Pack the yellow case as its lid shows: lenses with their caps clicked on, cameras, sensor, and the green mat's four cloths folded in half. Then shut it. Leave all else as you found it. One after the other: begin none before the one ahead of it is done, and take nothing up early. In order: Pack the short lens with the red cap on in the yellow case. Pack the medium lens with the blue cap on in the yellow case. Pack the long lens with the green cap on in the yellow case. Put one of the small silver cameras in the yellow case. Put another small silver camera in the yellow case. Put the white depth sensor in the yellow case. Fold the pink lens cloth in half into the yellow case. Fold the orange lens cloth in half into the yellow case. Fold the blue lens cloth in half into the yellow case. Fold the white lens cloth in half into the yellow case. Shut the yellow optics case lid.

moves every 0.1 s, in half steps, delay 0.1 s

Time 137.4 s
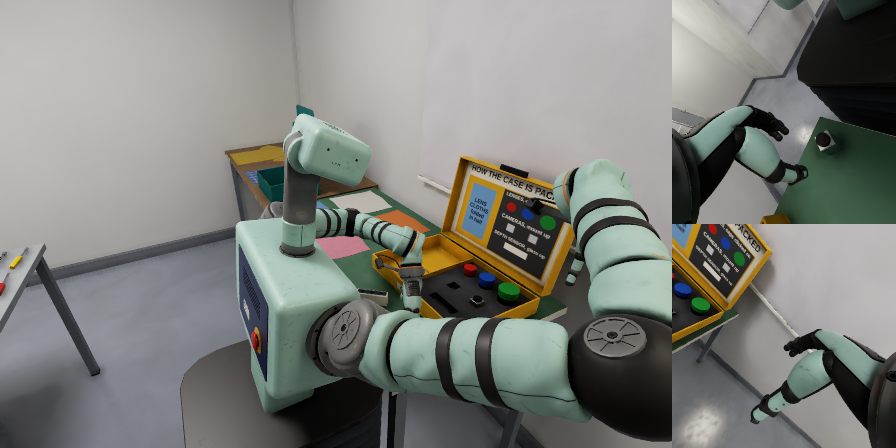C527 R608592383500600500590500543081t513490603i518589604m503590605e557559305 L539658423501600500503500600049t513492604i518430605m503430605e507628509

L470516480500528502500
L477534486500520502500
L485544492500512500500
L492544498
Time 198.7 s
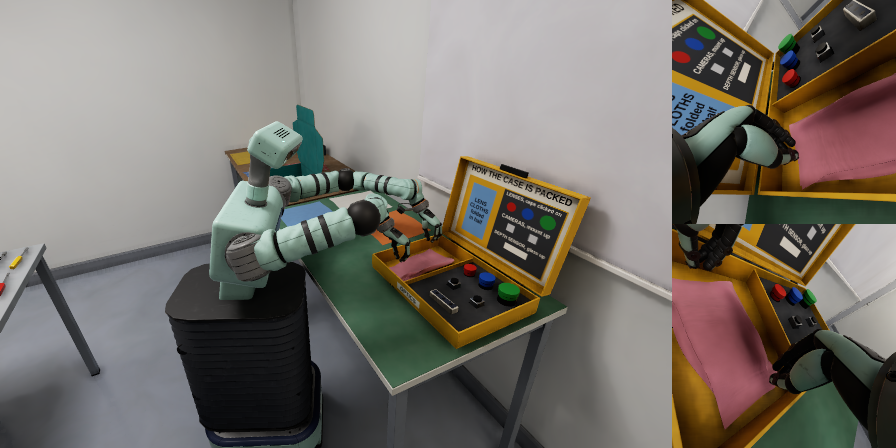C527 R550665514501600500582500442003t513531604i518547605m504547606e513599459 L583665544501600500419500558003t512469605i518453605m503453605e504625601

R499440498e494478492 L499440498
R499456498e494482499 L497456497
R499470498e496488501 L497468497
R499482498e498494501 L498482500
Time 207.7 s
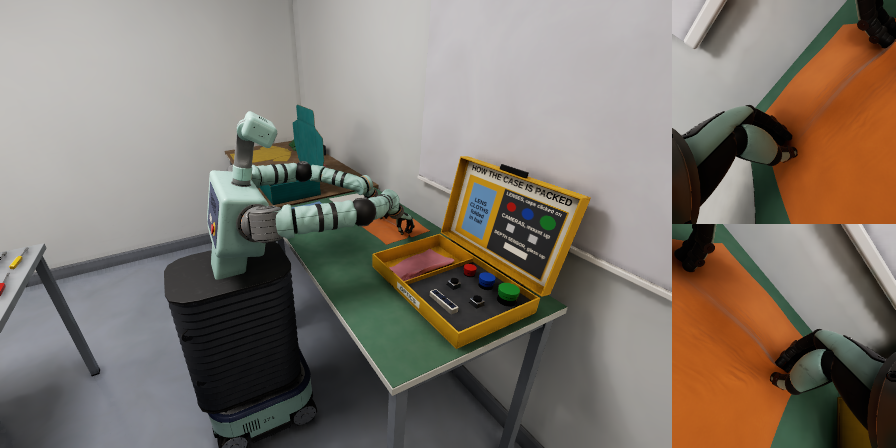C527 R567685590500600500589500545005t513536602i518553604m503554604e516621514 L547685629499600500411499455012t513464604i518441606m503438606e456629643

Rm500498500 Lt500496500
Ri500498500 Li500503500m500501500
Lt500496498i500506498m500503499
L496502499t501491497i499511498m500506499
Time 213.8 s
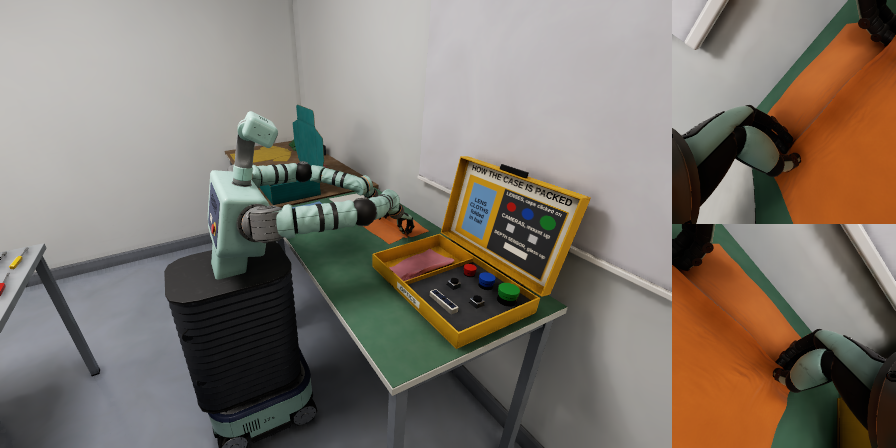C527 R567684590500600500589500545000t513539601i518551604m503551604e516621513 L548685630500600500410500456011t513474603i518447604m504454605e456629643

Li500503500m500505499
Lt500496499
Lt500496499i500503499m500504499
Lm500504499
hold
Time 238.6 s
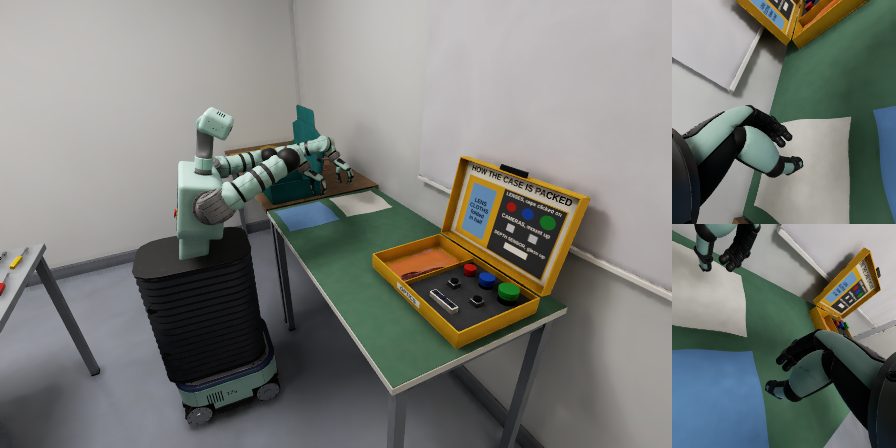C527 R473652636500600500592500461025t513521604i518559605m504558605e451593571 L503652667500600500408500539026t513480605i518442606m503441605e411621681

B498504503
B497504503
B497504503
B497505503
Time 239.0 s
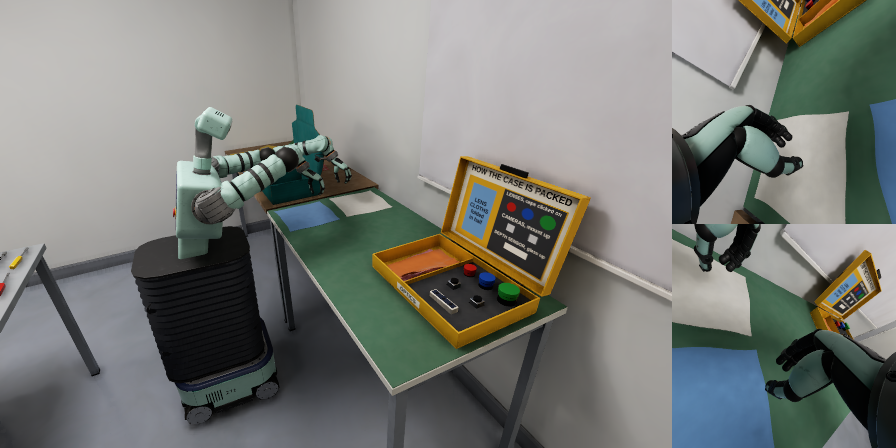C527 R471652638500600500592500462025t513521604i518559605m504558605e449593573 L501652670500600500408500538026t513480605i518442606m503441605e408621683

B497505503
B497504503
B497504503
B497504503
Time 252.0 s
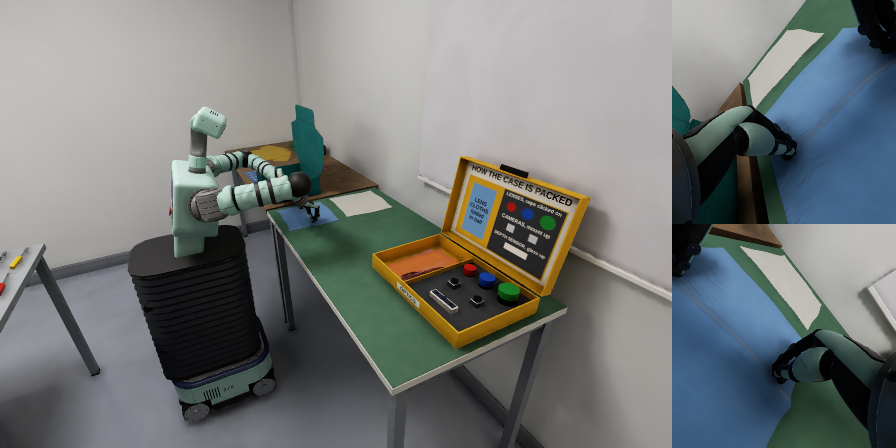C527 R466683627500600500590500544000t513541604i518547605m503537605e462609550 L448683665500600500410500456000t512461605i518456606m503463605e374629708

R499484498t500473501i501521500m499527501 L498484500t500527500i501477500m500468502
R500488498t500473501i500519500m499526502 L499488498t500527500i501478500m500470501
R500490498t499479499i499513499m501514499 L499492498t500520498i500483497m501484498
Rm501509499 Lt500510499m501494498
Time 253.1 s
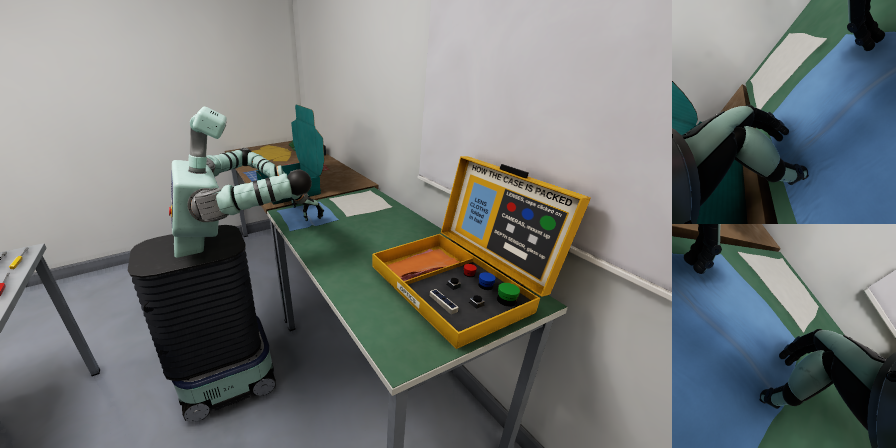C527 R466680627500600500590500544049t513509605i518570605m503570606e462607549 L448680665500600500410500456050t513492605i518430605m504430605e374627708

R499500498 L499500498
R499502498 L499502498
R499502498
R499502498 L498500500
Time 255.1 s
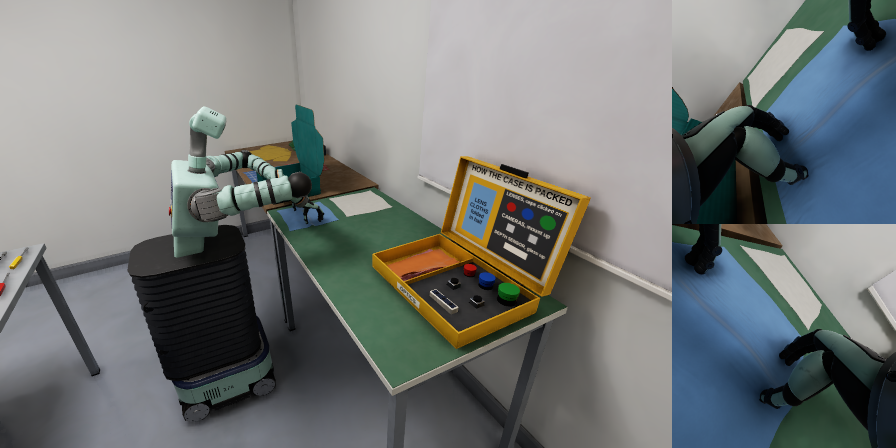C527 R466684627501600500590499544049t512509605i518570605m503570605e462610550 L448684665500600500410500456049t513492605i518430605m504429605e374630708

hold
Rt500499500
Rt501498500 Lt500501500
Rt501502500i500497500m501498500 Lt500498500i500503500m500503500
R499506498t500505500i500495500m500495500 Lt500495500i500506500m500505500
R499504498
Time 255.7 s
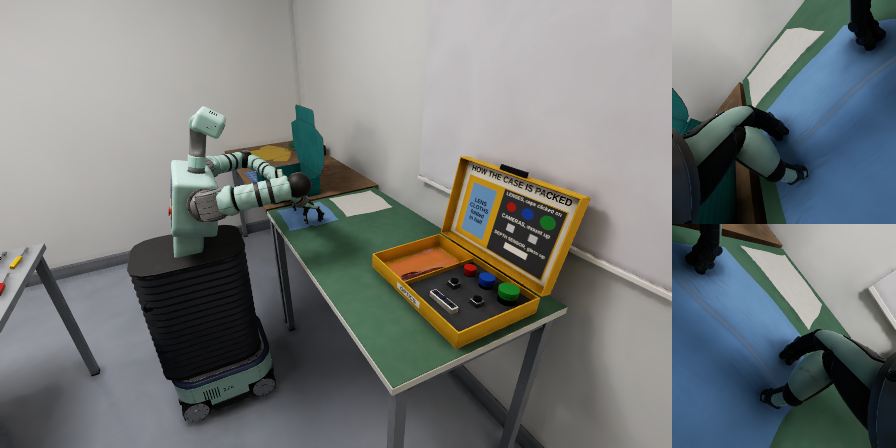C527 R466684627500600500590500544049t512509604i518570605m503571605e462610550 L448684665500600500410500456049t512492605i518430605m504429605e374630708

Ri500495500 Li500505500
Ri500495500m500495500 Li500505500m500501500
Rt501500500
Ri501500500m500495500 Lt501500500i500504500
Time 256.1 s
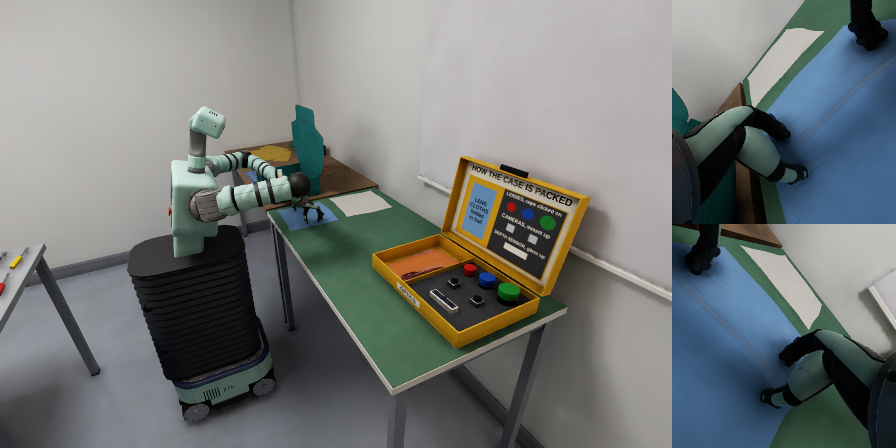C527 R466684627500600500590500544046t512509605i518569605m503567605e462610550 L448684665500600500410500456045t512491605i518437605m503430605e374630708

R499504498 Li500504500
Rm500495500 Li500504500m500500501
Rt500502500i500499500m501500500 Li500505500
Rt500507500i500496500m500498500 Lt500499500i500505500m500499500
Rt501511499i499493499m500497499 Li500506500
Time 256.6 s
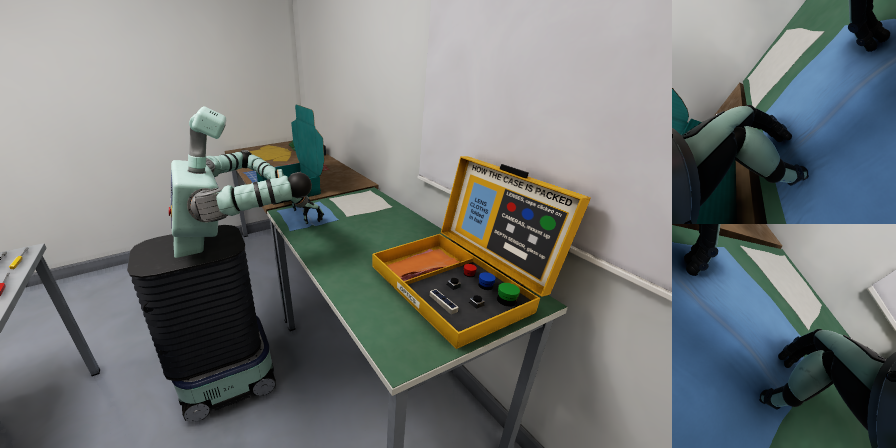C527 R466684627501600500590499544046t512508604i518568605m503566605e462610550 L448684665501600500410501456044t512492605i518440606m503431605e374630708

Rt501512499 Lt500496500i500503499m500501500
Rt501512499i500494500m500495500 Lt501492500i499506499m500504500
Ri500496500m500496500 Lt501488499i499509498m500505499
Rt501511499i500495500m500496500
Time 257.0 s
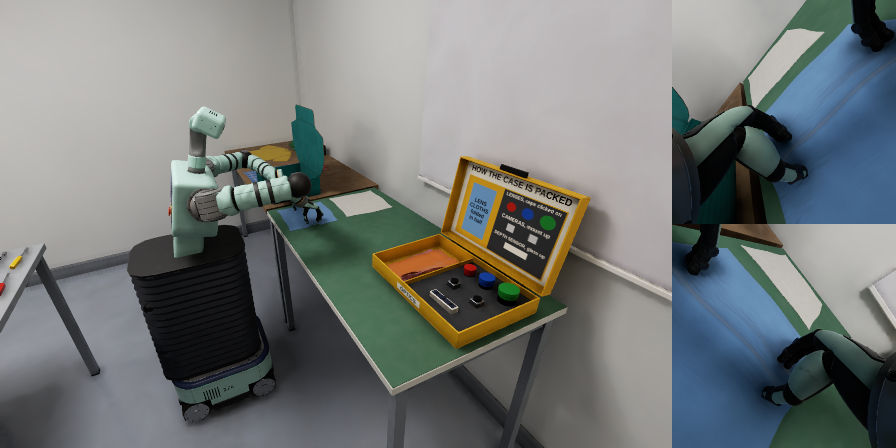C527 R466684627500600500590500544035t513515604i518562605m503562605e462610550 L448684665501600500410501456041t512491605i518442606m503432605e374630708

Rt500509499i500495500m500495500 Lt501488499i500507499m500504500
Ri500494499m500495500 Lt501488499i500504499m500503500
Rt500506499i500493499m500495499 Lt501488499i500503499m500503500
Rt500505499i500493499m500495499 Lt501488499i500503500m500504500
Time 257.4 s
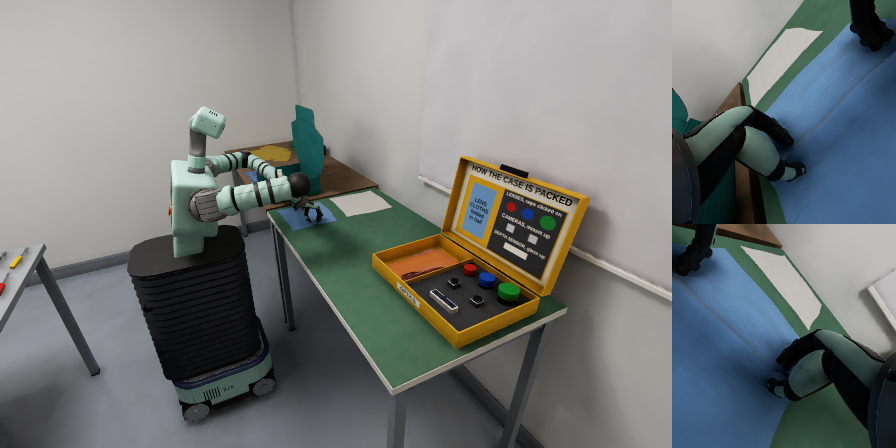C527 R466684627501600500590499544022t513524603i518559605m503558605e462610550 L448684665500600500410500456032t512487604i517450604m503435605e374630708

Ri500495499 Li500502500
Rt500503499i500494499m500496500 Li500502500m500504500
Rt500503500i500494499m500497500 Lt501487498i500503499m500504499
Ri500494499m500497500
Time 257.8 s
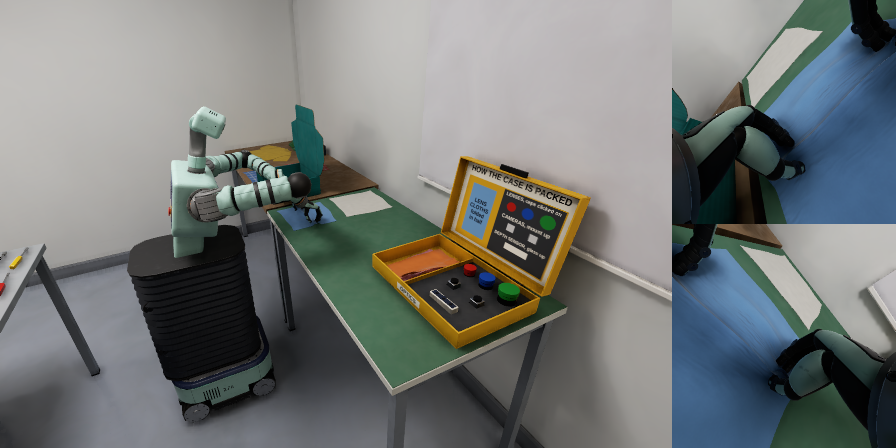C527 R466684627501600500590499544015t513527603i518556604m503554604e462610550 L447684665500600499410499456027t512485605i517453604m503439605e374630708

Rt501504499 Li500502500
Ri500496499m500496499 Lt501489498i500502500m500502500
Rt501505499i500496499 Lt501489498
Lt500500501i500499502m500502502
Li500499502m500503501
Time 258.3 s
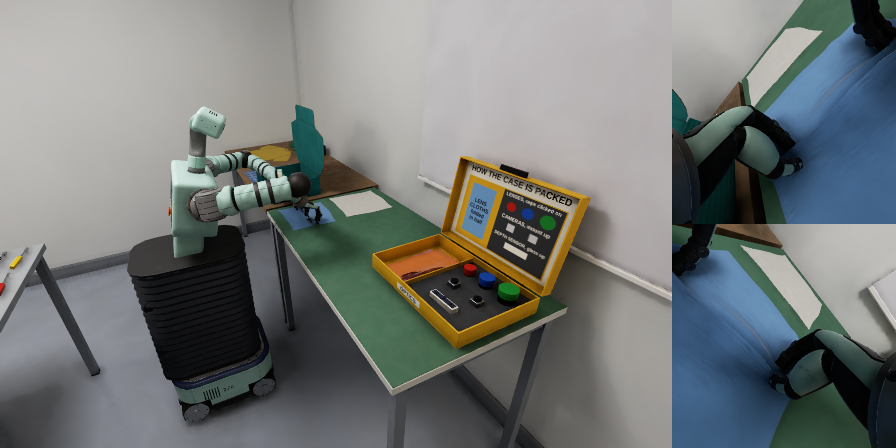C527 R466684627500600500590500544011t513528603i518551604m503552604e462610550 L447685665500600500410500456018t512480604i517456603m504443604e374630708

Rm500497500 Li500501501m500504500
R499502498500500500500 Li500504500m500505500
Rt501505499i499497500 Li501504500
Rm500497499 Li500505499m500504500
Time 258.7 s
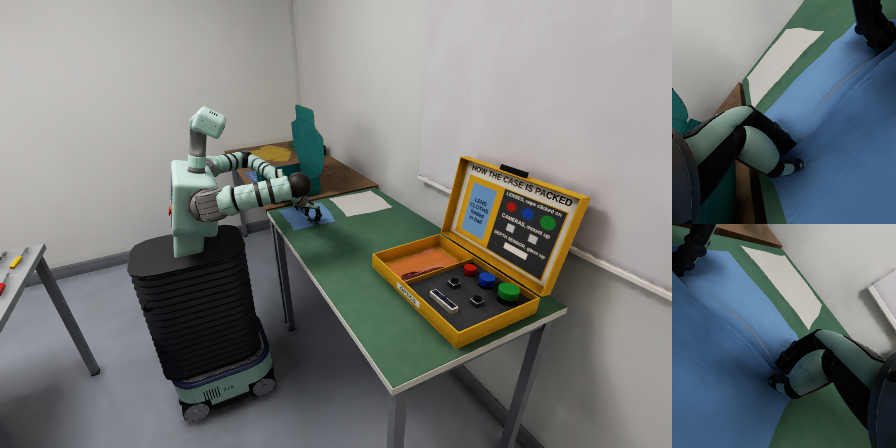C527 R466684627501600500590499544009t513529603i518550604m503551605e462610550 L448684665500600500410500456016t512482605i518457606m504448605e374630708

R500498500i500497500 L500498500500500500500i500505498m500505500
Rt501505499m500496499 Li500503499m500505500
Ri500497500 Lm500505500
Lm500505500
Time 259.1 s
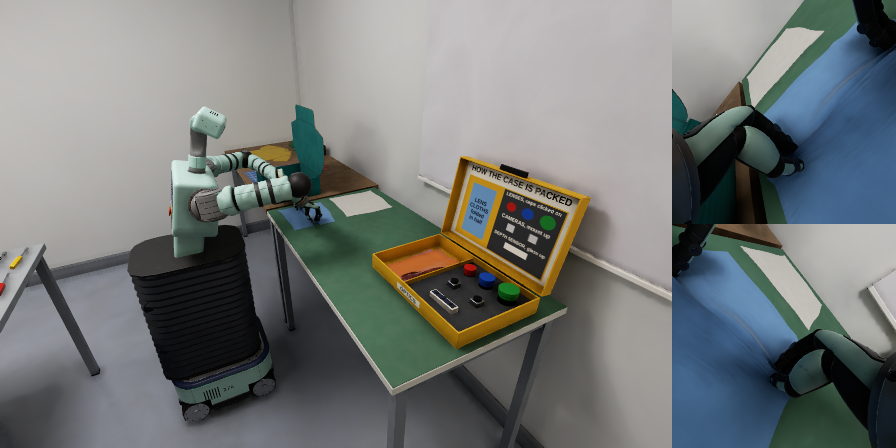C527 R466684627500600500590500544004t513531603i518548604m503549604e462610550 L448684665500600499410499456012t512482605i518462604m504454605e374630708

Rt500504499m501497499 Lm500505500
R497500497t500503500m501498500 Lt500490499i500491501m500492500
R497502497t500495501i500507501m500506501 L499500498t500495499i501480501m500489499
R499504498t500483502i500518502m500517502 L499502498t500502499i501474502m500484500
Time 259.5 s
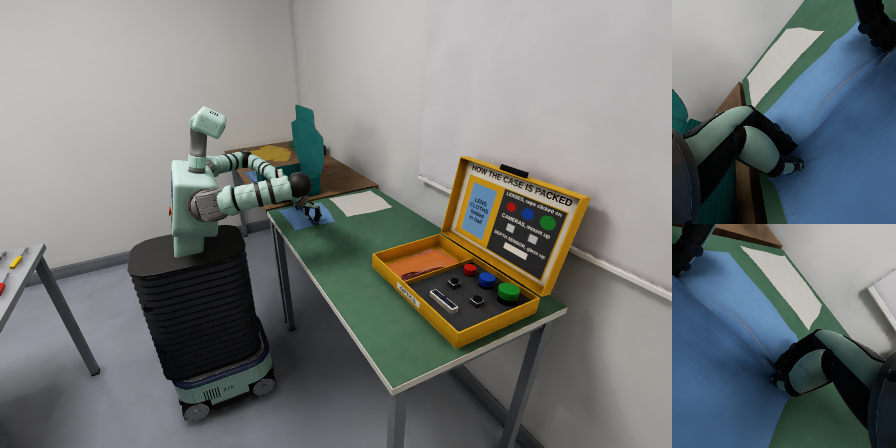C527 R466684627500600500590500544005t513531603i517549604m504550605e462610550 L448684665500600499410500456014t512479605i518454605m503450605e374630708

R499506498t500476501i500522501m500520500 L499504498502500499500t500509499i499484500m500485500
Rt500478500i501522500m500519500 L499504498t501511500i499484500m500487501
Rt500482499i501519499m500516499 L499504498t501510500i499485499m500491500
Rt500485499i501515499m500512499 L497504497t501509500i500487499m500493500
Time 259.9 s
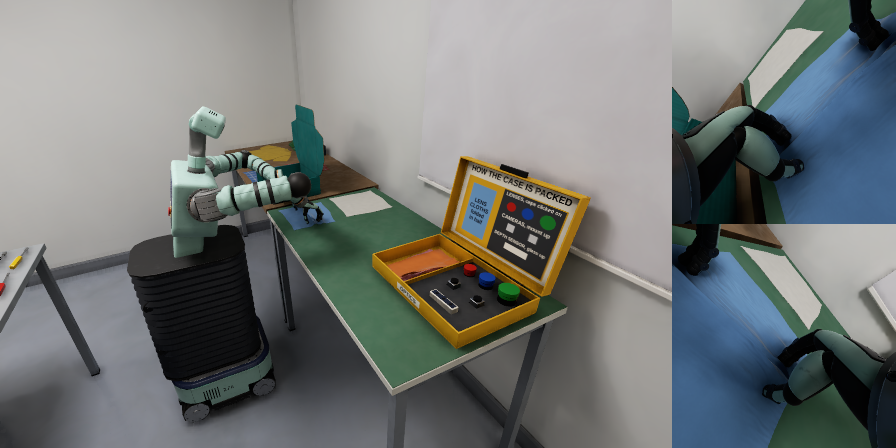C527 R466684627501600500590499544042t513512604i518566605m504568605e462610550 L447685665501600501410501456034t512484604i518437605m503437605e374631708

Rt500488500i500511499m500509500 L495504497t501509500i500491499m500494500
Rt500489500 L491502496t501510501i500500501
R497504497t500497501i500498501m500502501 L489502495t501511501i500505501m500496501
Rt500507501i500489502m500495501 L489502493m500497501
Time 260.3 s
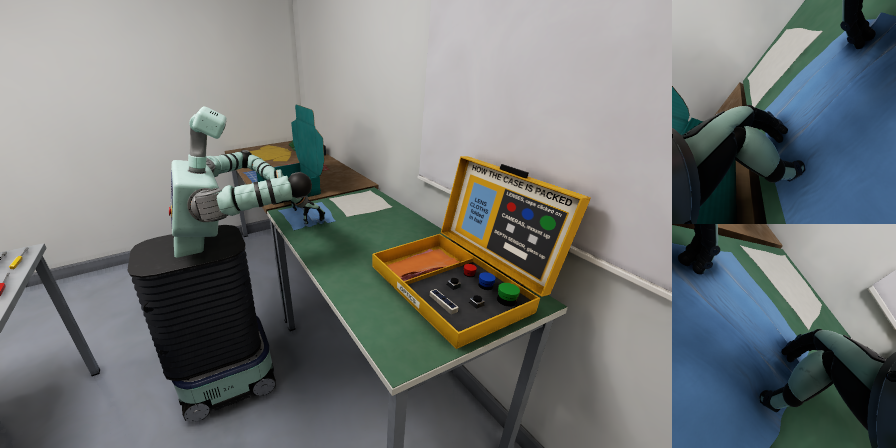C527 R466684627500600500590500544058t513507604i518579604m504577604e462610550 L447685665501600501410501456044t513486604i517428605m504432605e374630708

Rt501517499i499483501m500492501 L489504493t500510500i500504500
Rt501523497i499482499m500489500 L489504493t500502500i500501500
Rt501520496m500491499 L489504495t500493500i500503500m500504500
Rt501511498i500489498m500491499 L491504496t500486499i500506500m500508499
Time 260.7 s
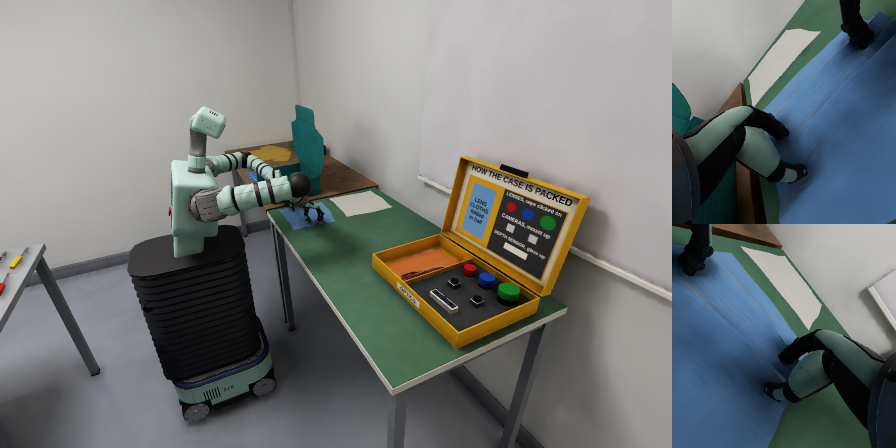C527 R466684627501600500590499544033t513523603i517566605m504570605e462610550 L445684664501600501410501456047t513489604i517432605m503426605e373630708

Rt500500501m500493500 L491504496t501479497i500511499m500511499
Rt499496501i500493499 Lt501482497m500510499
Rt499495501i500495500 Lt501489498i500506499
Rt499495501m500497501 Lt499511502i500500501m500501500
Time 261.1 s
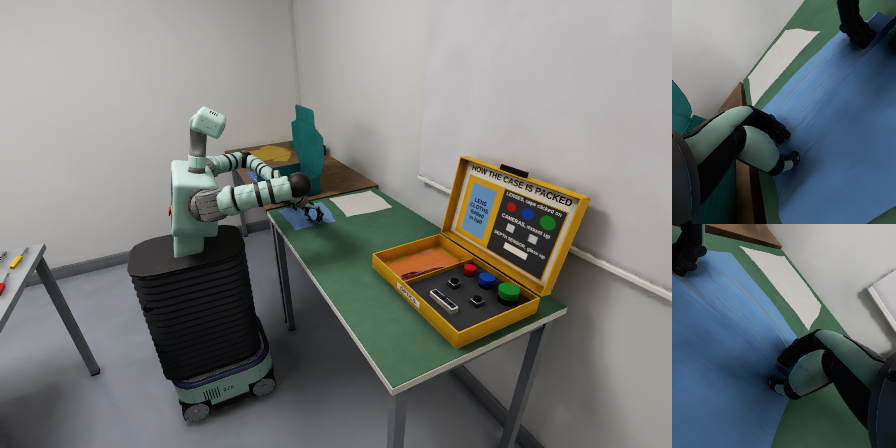C527 R466685627501600501590499544023t513526603i517559604m504564604e462610550 L444685664501600501410501456020t514470602i518438605m503437604e373631708

Ri500500501 Lt499518503i500494501m500495501
Rt500496501 Lt499516502i500493500m500495501
Lt499511501i500493500
Lt499511501i500493500
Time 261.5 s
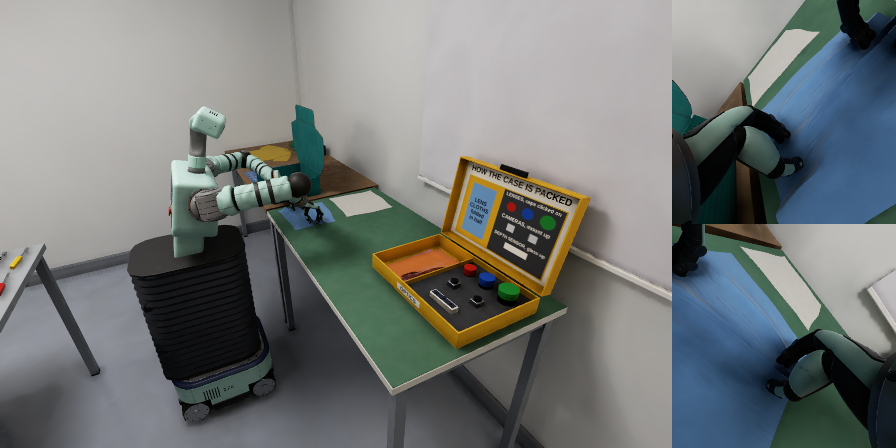C527 R466684627501600501590499544027t513522604i517559605m504564605e462610550 L444685663501600501410501456035t513481604i518433605m503434605e373630708

Ri500501500 Lt499512501
L497504497t499513501m500498500
Lt499509501i500499500m500501500
Rt500503500i500497500m500496500 L495500497t500505501i500504500
Rt501509498i500494499m500494499 L497494497t500504500
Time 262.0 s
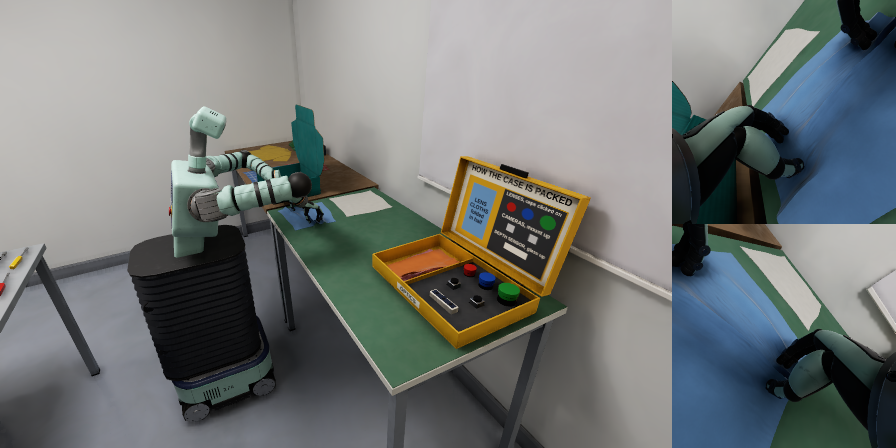C527 R466684627501600500590499544027t513522604i517559605m504564605e462610550 L444684663500600500410501456038t513482604i518430605m503434605e373630708

Rt501514497i500491498m500492499 L500488500i500505500
Rt501513496i500491497m500492498 L503486503
Ri500493498m500492499 L507488504
Rt500504499i500495499m500492499 L512492503
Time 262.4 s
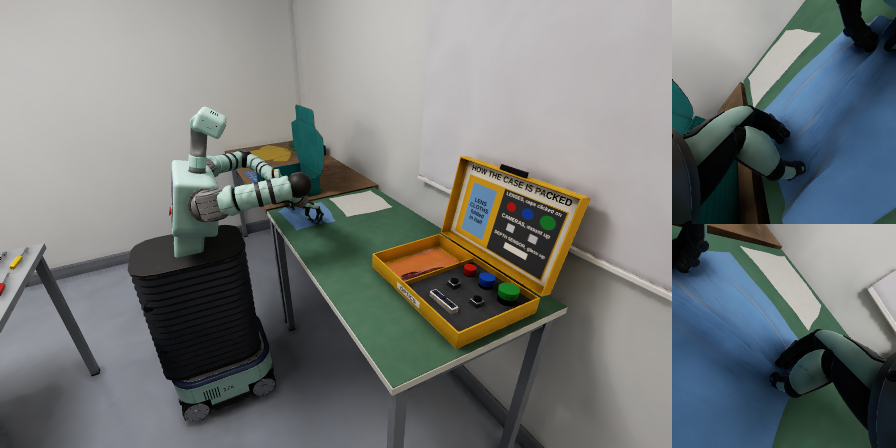C527 R466685627501600500590499544011t514533601i517553604m504561604e462610550 L445683664500600500410500456039t513486604i518435605m503435605e373629708

L514496503
Ri500496499 L515498506
Rt500504499i500495499m500495499 L511502505
Ri500494499 L506506501
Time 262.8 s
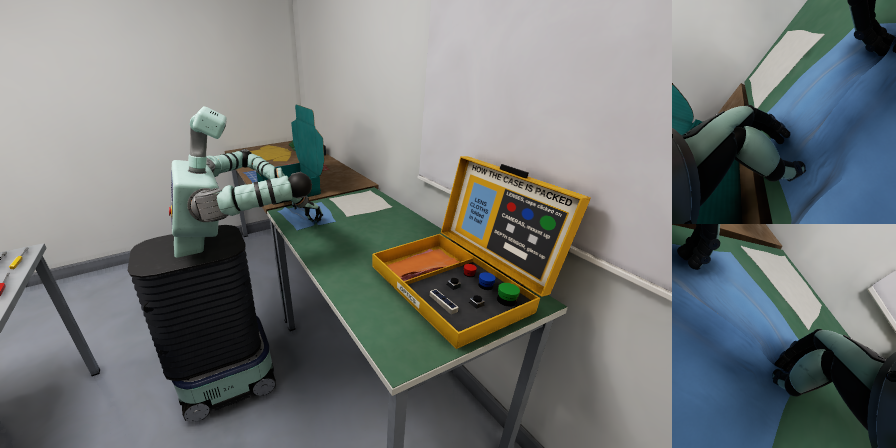C527 R466685627501600500590499544005t514536601i517551603m504556604e462610550 L448682665500600500410500456039t513486604i518435605m503435605e374629708

L500508498
Rt500504499m500496500 L499506498
Rt501505499i500493498 L500506498
Rm500496499 L500504498
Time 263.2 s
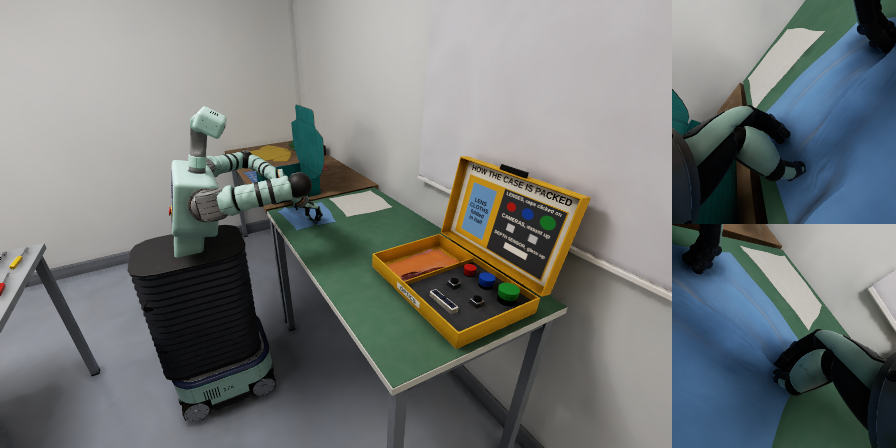C527 R466684627501600500590499544003t513537601i518551604m503553604e462610550 L449684666500600500410501456039t513486604i518435605m503435605e374631708

Rt501506498i499492498
Rm500496499 Lt500499501
Rm500496499
Ri500491497 L498504500
Rt501507497
Rm501496499
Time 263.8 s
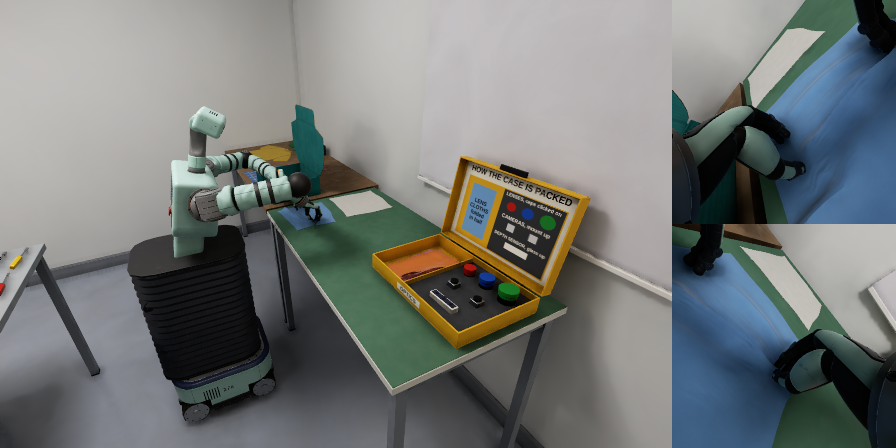C527 R466684627501600501590499544001t514537601i518550604m503551604e462610550 L449684665500600500410500456038t512486605i518435605m503435605e374631708

hold
Lt500498500i500502500m500501500
Lt500495500i500505500m500505500
Li500505500
Lt500495500i500505500m500505500
Lt500494500i500506500m500505500
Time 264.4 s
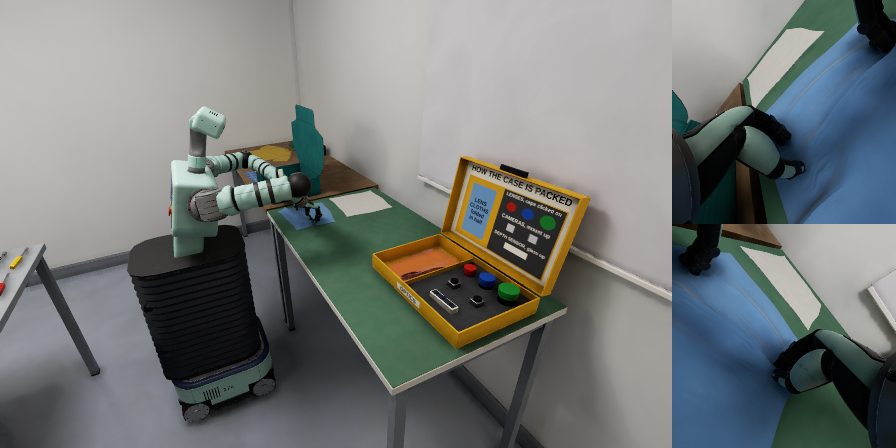C527 R466684627501600501590499544000t514537601i518550604m504550604e462610550 L448684665500600500410500456033t512485605i517440606m503440605e374631708

Li500506500m500505500
Lt500498499i500506499m500505500
Li500507499m500505500
Li500507499m500505500
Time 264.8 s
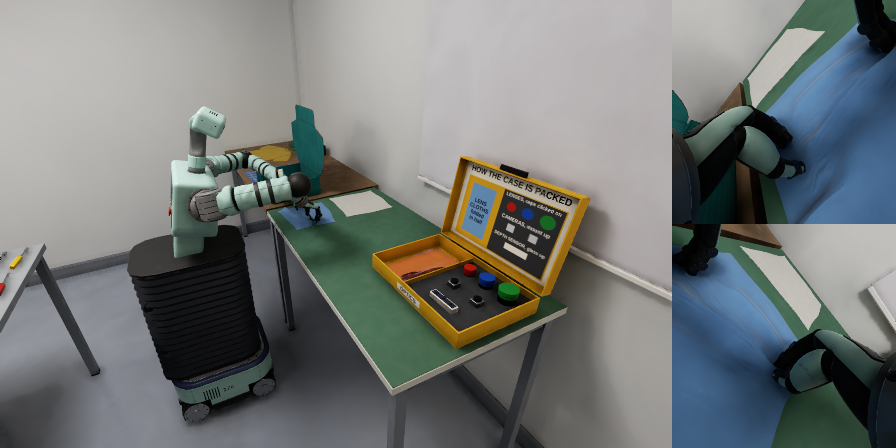C527 R466684627501600501590499544000t514537601i518550604m504550604e462610550 L449684665500600500410500456028t512486605i517444606m503445605e374631708

Lt500498500i500504500m500505500
R497504497 Li500500499m500505500
Lm500505500
Lm500505500
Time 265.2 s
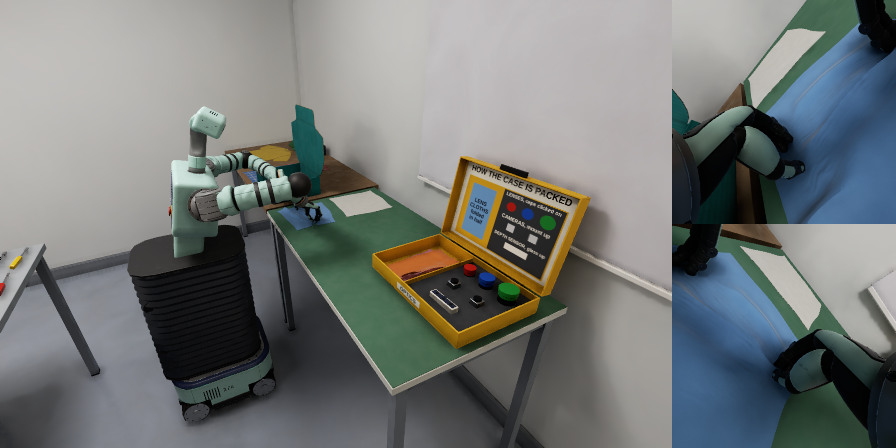C527 R466684627501600500590499544000t514537601i518550604m504550604e462610550 L449684666501600500410501456024t512485604i518445605m503451605e374631708

Li500499501m500504500
Lt501492499i500502500m500502499
Lt501484497i500507498m500505497
Lt502479495i500512496m500507496
hold
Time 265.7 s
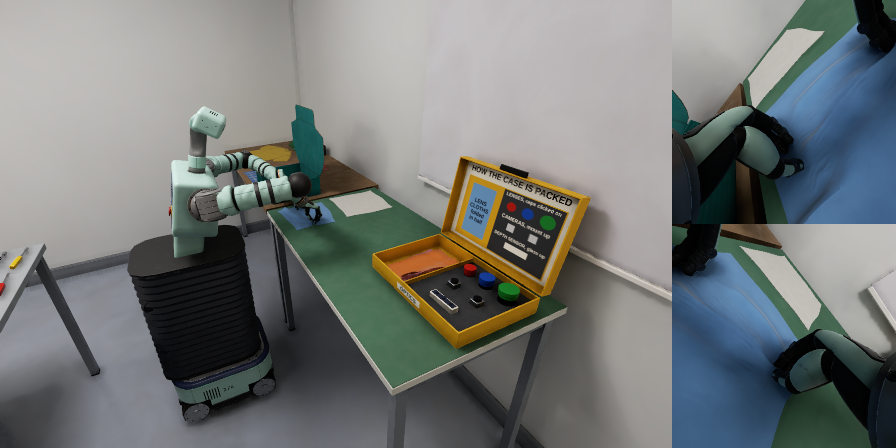C527 R466684627501600500590499544000t514537601i518550604m504550604e462610550 L448685665500600500410501456015t512480604i518450604m503455604e374631708

Lt501486496m500504499
Rm500497499 Lt499508503i500492503m500496503
Lt499506504i500495504m500500503
L499498498t499504503
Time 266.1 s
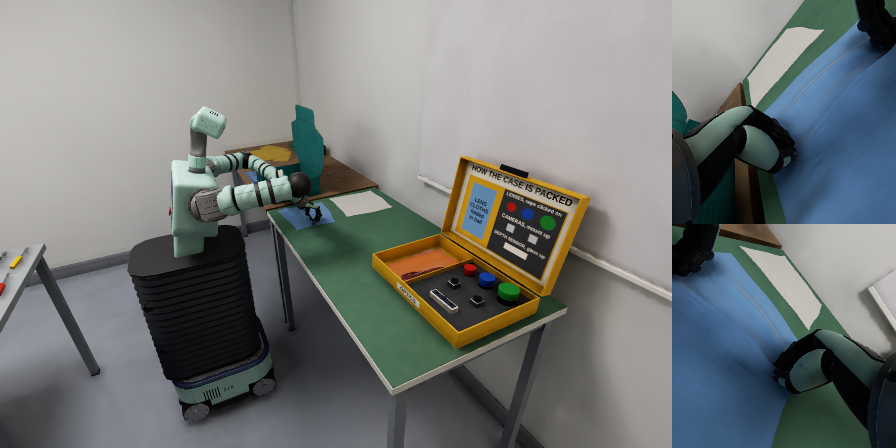C527 R466684627501600500590499544000t514537601i518550604m504550604e462610550 L449685666500600500410501456000t513468602i518454603m503458603e374631708

Lt499500502i500500502m500502502
Lt499498501i500502501m500503501
Lt499497501i500503501
Lt500495500i500504500m500500499
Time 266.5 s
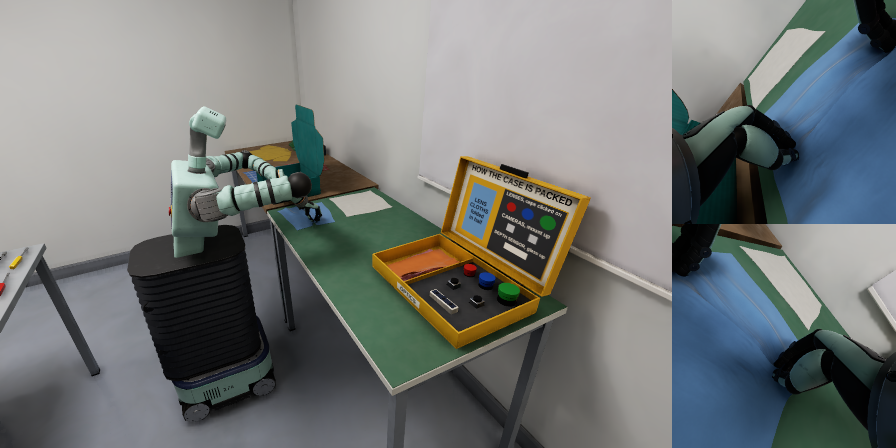C527 R466684627501600500590499544000t514537601i518550604m504550604e462610550 L449684666501600501410501456000t513469605i517456606m503460606e374631708

Lt500494500i500506499
Li500504499m500501500
Lt501491497i500506498m500504499
Lt501484494i499510496m501507498
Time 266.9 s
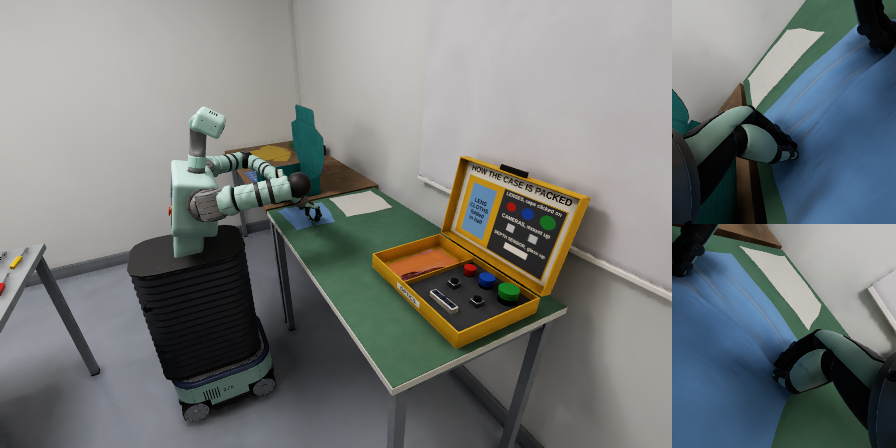C527 R466684627501600501590499544000t514537601i518550604m504550604e462610550 L449684665500600500410501456000t513467606i518459605m503460605e374631708

Lt502479491i498513494m501507496
Lm501506497
hold
R500498500500500500500 L500498500
hold
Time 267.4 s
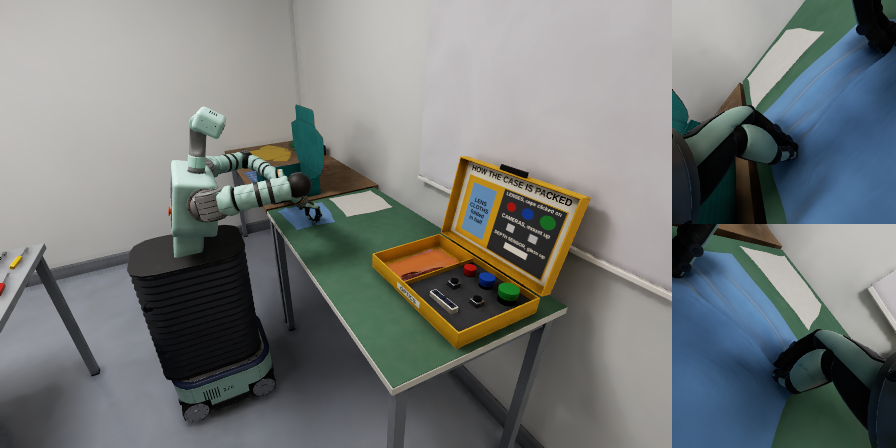C527 R466684627501600501590499544000t514537601i518550604m504550604e462610550 L448684665500600500410500456000t512465605i519461604m504464604e374631708

hold
Ri499492497
hold
hold
L499490498
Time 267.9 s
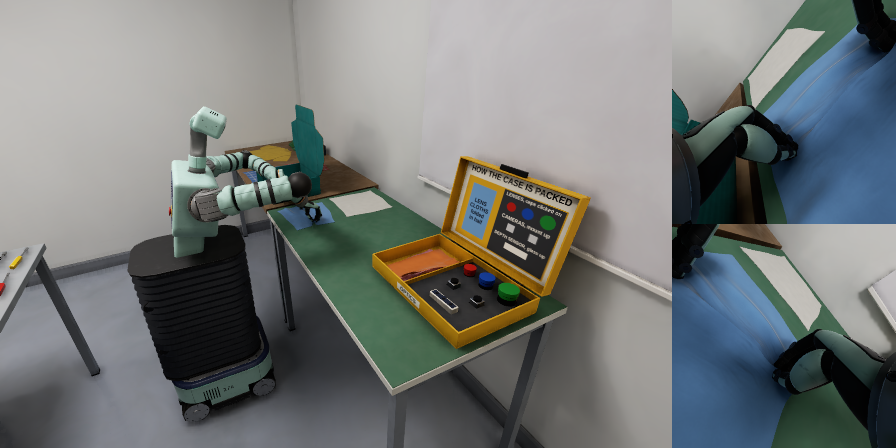C527 R466684627501600500590499544000t513537601i518549604m504549604e462610550 L448684665500600500410501456000t512464605i519461605m504464605e374631708

L499484498
L500482500
L502484500
L500488498
